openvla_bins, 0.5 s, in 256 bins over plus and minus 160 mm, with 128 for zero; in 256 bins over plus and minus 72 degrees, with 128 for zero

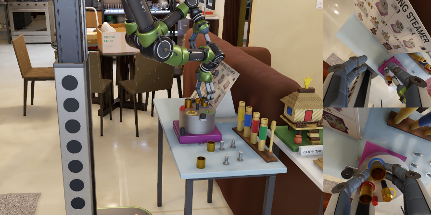R 206 -43 1799, 5 95 30, 58 22 -79, 28, tips 0 -23 145, 12 22 147, -12 22 147. L 200 -305 1960, -1 94 35, 76 24 -60, 45, tips 0 32 146, 12 -30 147, -12 -31 147. Base. Camera 1501, 1 -94 -34

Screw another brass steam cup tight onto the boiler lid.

142 129 126 129 107 125 91 128 116 129 128 139 129 128 139 129 128 128 128 128 128 128 92 128 128 128 128 128 128 128 128 128 128 128 128
